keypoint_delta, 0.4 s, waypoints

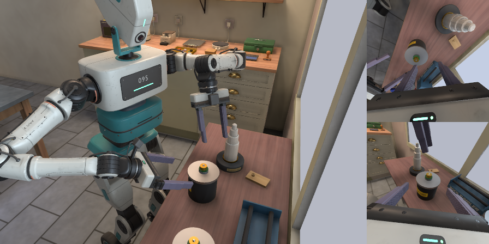R -13 623 663, 78 47 41, 46 0 -89, 128. L 115 539 757, 15 93 -34, 95 -4 32, 70. Base. Camera 779, 0 53 85, 100 0 0

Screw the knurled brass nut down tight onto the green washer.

done
